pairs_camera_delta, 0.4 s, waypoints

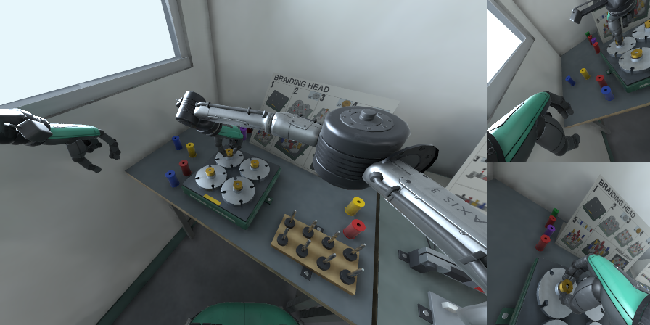R -53 -40 571, 0 71 70, 75 -47 46, 20, tips 15 29 124, 24 64 125, 5 64 126, -10 43 56, -22 42 51. L -380 -3 446, 1 71 70, -28 68 -68, 38, tips 15 -20 124, 24 -73 125, 6 -73 126, -10 -40 66, -21 -39 60. Base. Head 1 36. Camera 469, 0 -71 -71

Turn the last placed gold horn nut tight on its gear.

R: position x=+0 y=+0 z=+0 rotation rx=+0.0 ry=-11.7 rz=-11.7 grip=+6 thumb thumb_x=+0 thumb_y=-3 thumb_z=-1 index index_x=+1 index_y=+4 index_z=+0 middle middle_x=+0 middle_y=+3 middle_z=+0 ring ring_x=+0 ring_y=+0 ring_z=+0 little little_x=+0 little_y=+0 little_z=+0 | L: position x=+0 y=+0 z=+0 rotation rx=+0.0 ry=-0.5 rz=-0.2 grip=+1 thumb thumb_x=+0 thumb_y=+0 thumb_z=+0 middle middle_x=+0 middle_y=+0 middle_z=+0 little little_x=+0 little_y=+0 little_z=+0 | base forward=+0 left=+0 turn_left=+0.0 | head pan=+0.2 tilt=+0.0
